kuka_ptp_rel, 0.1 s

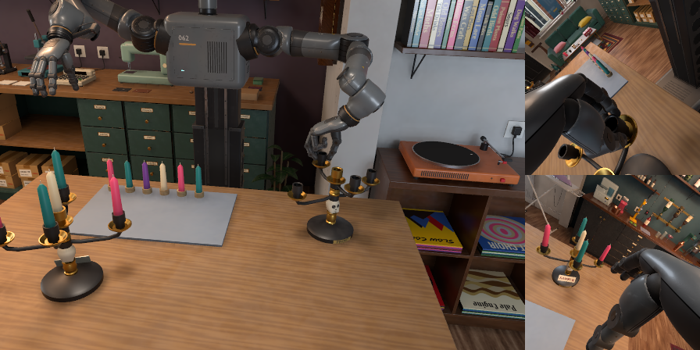R joints 47 118 -44 139 73 -41 66, 523 -299 1254, 15 13 -98, 99 -8 14, 96, tips 17 -13 122, 29 106 123, 6 107 125, -18 107 121. L joints 15 90 -20 96 128 -87 -93, 430 423 1076, -3 -2 -100, 19 98 -3, 24, tips 18 -24 124, 25 -65 125, 6 -64 125, -14 -43 56. Torso joints 795. Camera 1569 350 1557, -89 -8 -44, -11 99 3

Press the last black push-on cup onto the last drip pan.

R: PTP_REL {A1 -0.02, A2 -0.01, A3 -0.04, A4 -0.07, A5 0.03, A6 0.06, A7 -0.08}
L: PTP_REL {A1 1.23, A2 -0.19, A3 0.24, A4 0.17, A5 0.02, A6 -0.75, A7 1.34}
L: GRIP(31.5)
L: SET_thumb({thumb_x -0.1, thumb_y 4.1, thumb_z -1.0})
L: SET_index({index_x 0.0, index_y -4.4, index_z -1.0})
L: SET_middle({middle_x 0.0, middle_y -4.8, middle_z -0.8})
L: SET_ring({ring_x 0.0, ring_y 1.0, ring_z 2.1})
